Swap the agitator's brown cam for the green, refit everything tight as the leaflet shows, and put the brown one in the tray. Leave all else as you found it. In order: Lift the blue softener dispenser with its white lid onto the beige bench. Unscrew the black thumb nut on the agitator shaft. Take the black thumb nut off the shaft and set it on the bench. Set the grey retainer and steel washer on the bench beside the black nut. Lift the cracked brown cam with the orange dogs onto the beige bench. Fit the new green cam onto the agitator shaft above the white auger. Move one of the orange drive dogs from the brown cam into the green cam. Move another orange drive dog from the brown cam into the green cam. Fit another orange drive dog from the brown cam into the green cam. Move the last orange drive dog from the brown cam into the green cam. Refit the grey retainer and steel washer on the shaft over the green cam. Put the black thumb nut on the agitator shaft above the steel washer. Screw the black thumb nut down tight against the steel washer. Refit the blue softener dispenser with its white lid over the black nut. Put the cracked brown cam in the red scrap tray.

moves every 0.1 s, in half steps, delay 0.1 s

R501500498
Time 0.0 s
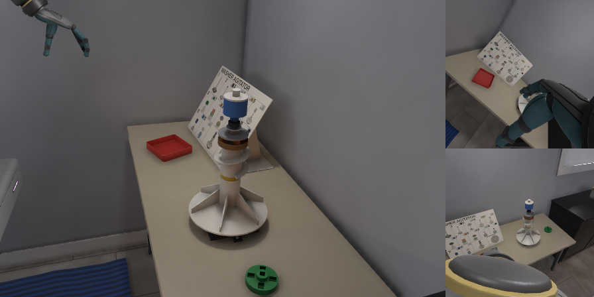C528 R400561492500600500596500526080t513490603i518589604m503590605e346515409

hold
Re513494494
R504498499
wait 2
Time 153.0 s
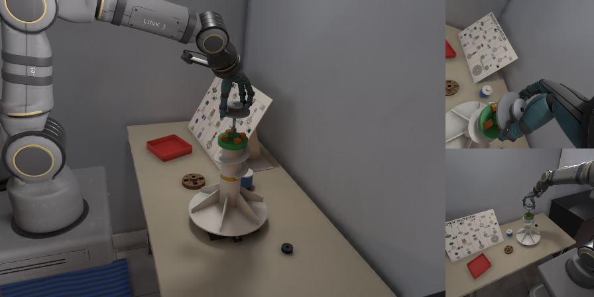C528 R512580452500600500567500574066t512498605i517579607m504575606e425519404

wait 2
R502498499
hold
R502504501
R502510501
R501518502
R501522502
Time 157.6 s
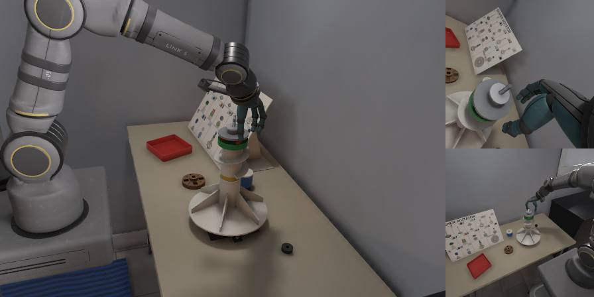C528 R521592446500600500560500580050t513508605i518569605m504571605e438522406

R564614449499474498500m500499500
R560616450499474498500t500507499i500495499m500497499
R559618453500474500500t500500499i500499500m500499500
R555620456500474500500t500499500
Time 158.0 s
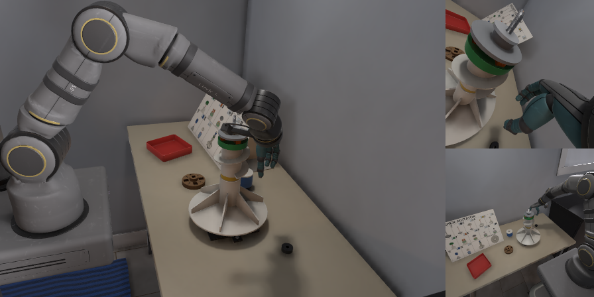C528 R533611437500600500547500588041t513512605i518566605m504566605e456531404

R554622458502476499500t500498501
R550622459501476498500i500501500
R548620460499476498500
R542606466499480498500
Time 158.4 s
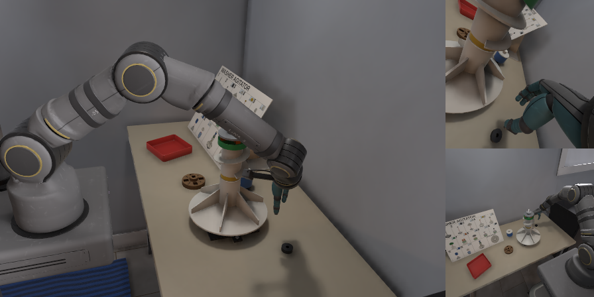C528 R542632430499600500533500595040t513513605i518565605m504565605e472547400

R534590473499484498500
R521574481
R511562488
R505540496
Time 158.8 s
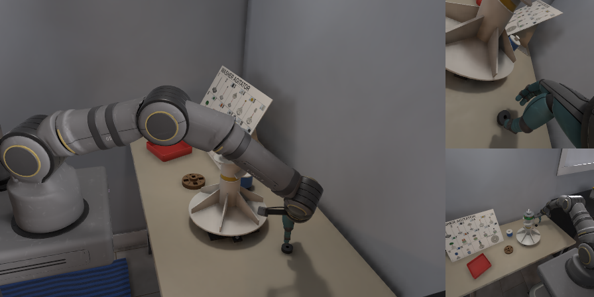C528 R550651424500600500521500598040t513513605i518565605m504565605e480565398

R502520499
R502504499500500500500
hold
hold
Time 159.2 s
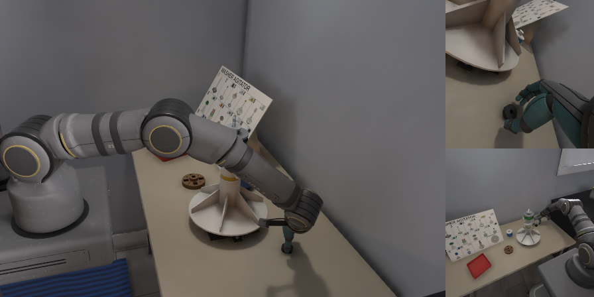C528 R550656423500600500520500598040t513513605i518565605m504565605e481569397

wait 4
R501506504
R500514506t500503499i500497500m500497500
R500524506t500505499i500498500m500499500
R499524504t501508499i500496500m500498500
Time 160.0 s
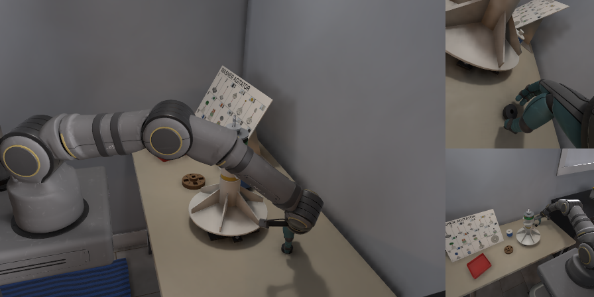C528 R550657423500600500520500598040t513513605i518565605m504565605e481570397

R500520500t500504500i500496500m500496500
Rt500503500i500496500m500495500
Rt500503500i500496500m500495500
R500500500i500496500m500495500
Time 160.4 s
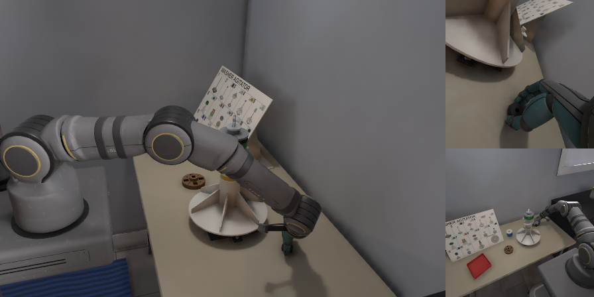C528 R550661424500600500520500598028t513519604i518560605m504561605e482573397

Rt500503500i500496500m500495500
Rt500498500i500495500m499500500
R500500500t500503500i500499500m500500499
Rt500508498i500498499m500499499
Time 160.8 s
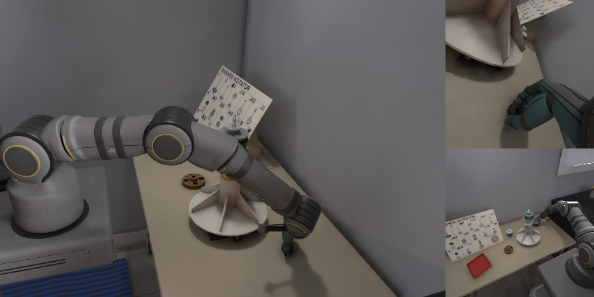C528 R550661424500600500520500598024t513520604i518557605m504557606e482573397

Rt501511498i500497499m500497499
Rt500507499i499497499m500498500
R500486500t500507499i499496499m500496499
R500462500i499495499
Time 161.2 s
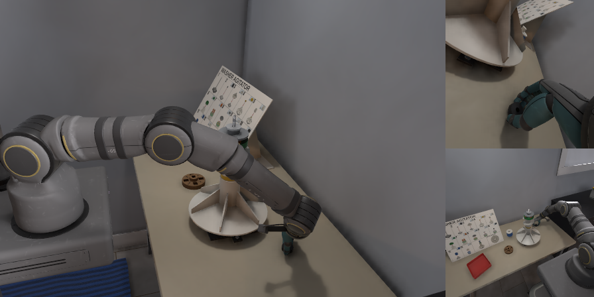C528 R550661424500600500520500598023t513522604i518557605m503558605e482573397

R498436501t500508498e488452510
R495422504
R486412509500494500500i500495499m500496499
R479400515500482500500
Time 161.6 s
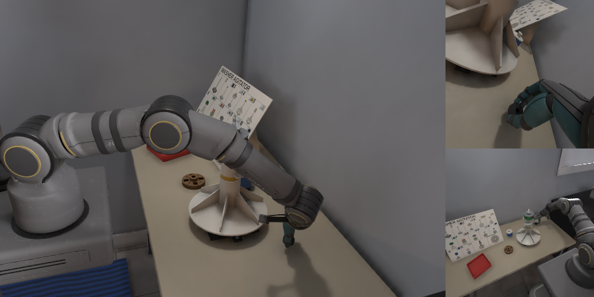C528 R550653424500600500520500598022t513522604i517557605m503557605e480566398

R470388520500472500500
R466380525500464500500t501509498i500494499
R464374526501462502500t501511498m500495499
R462372526501460502500i500494498
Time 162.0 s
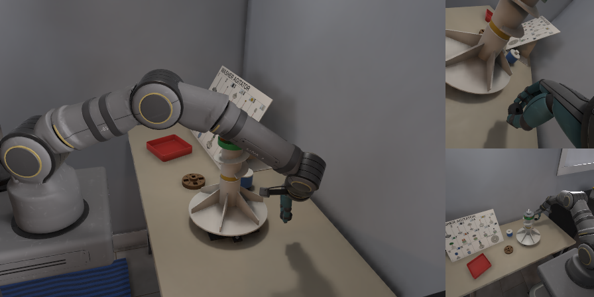C528 R546635427501600500507500600022t513522604i518556605m503557605e476555400

R462370526499460502500t500511497
R462370526498460501500
R461370529500460500500
R459372529501462502500
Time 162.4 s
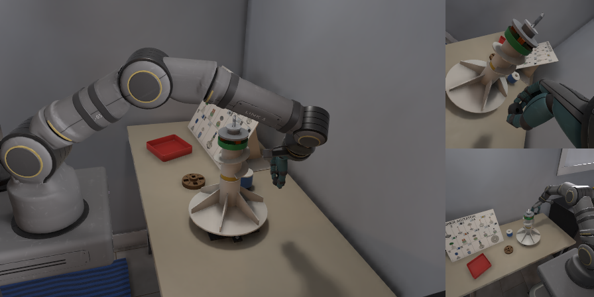C528 R540616431500600500487500599022t513522605i518556605m503557606e471547402

R452378536501462502500
R442386543501460502500
R430398551500460500500
R420410558500460500500
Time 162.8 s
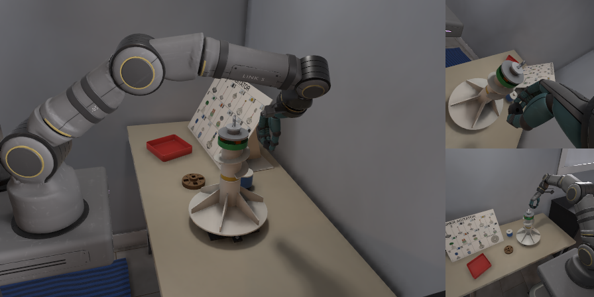C528 R532592438500600500462500592022t513522604i518556605m503557606e467542404

R418426559500464500500
R423440555501468502500
R440466544501476502500
R459496529
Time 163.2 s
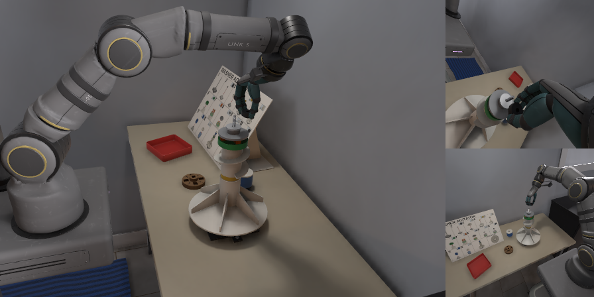C528 R518578448501600500442500582022t513522604i518556605m503557606e460535408

R478514515
R490514507
hold
R500502500
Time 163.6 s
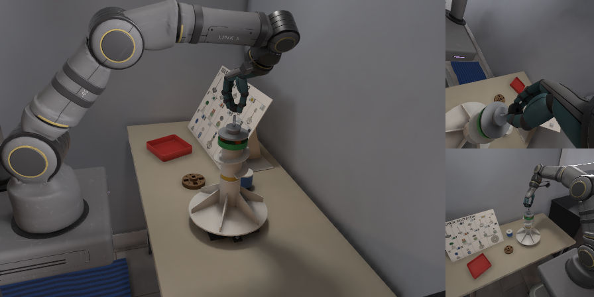C528 R512578452500600500438500578022t513522604i518556605m503557606e457533408

hold
hold
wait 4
R501502498506500505500
R504506493517500514500
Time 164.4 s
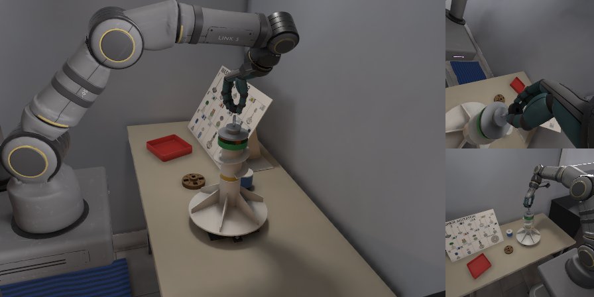C528 R512579452500600500438500578022t513522604i518556605m503557606e457533408

R505508490522500518500
R506510492m501495498
R503510497
R502508499
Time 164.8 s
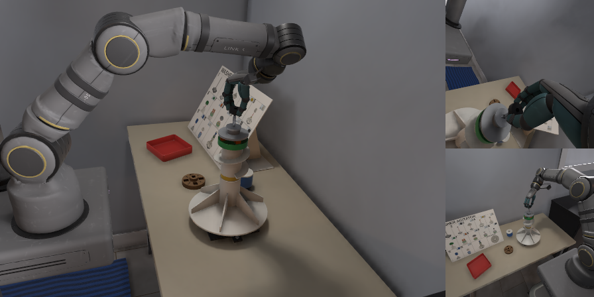C528 R513580451492599510438487578022t513522604i518556605m503557606e460535407

R500506500
hold
R498502501
R497500503
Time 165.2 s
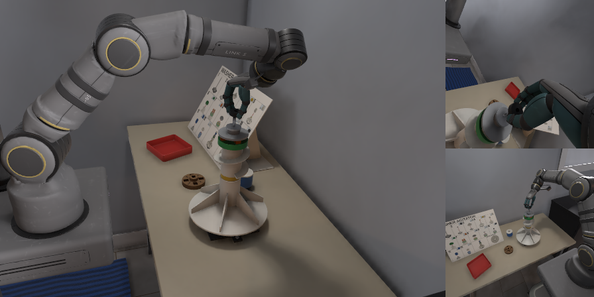C528 R513581451491599511438486577022t513522604i518556605m504557605e460535406

R497502503498500499500
R499502502492500494500
R499506502488500489500
R497508503483500486500
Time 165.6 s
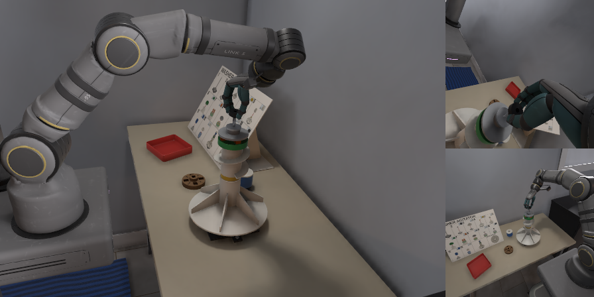C528 R512581451493599509438488578022t513522604i518556605m504556605e460535407

R498510501486494488500
R498510501489478493500
R502512499494462495500
R502514499498454499500e528528523
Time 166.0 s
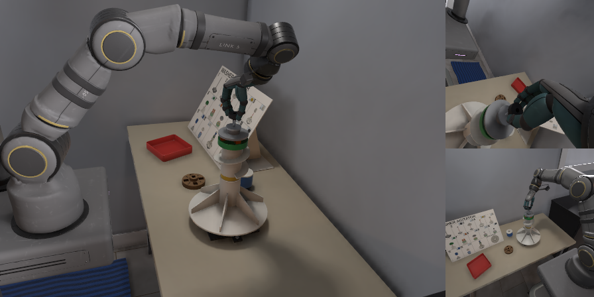C528 R512583451499600501435499576022t513522604i518556605m504556605e458534408

R501514498500450500500
R501514498500450500500
R501514498500450500500
R502512499500450500500
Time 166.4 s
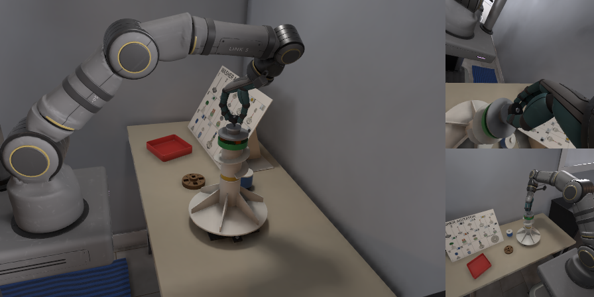C528 R512585451500600500416500554022t513522604i518556605m504556605e463539412

R500510500500456500500
R500506500500472500500
R499506498
hold
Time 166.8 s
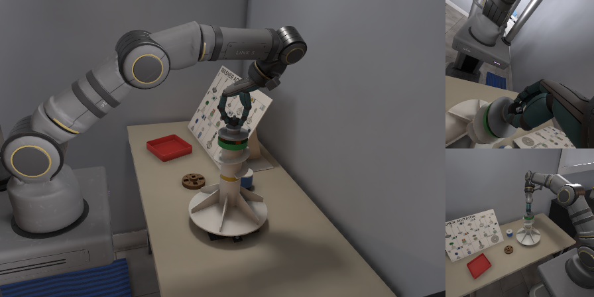C528 R512587451500600500405500531021t514522604i518556605m504556605e467544415

R500498500t497510497i500495499
R500498500
hold
hold
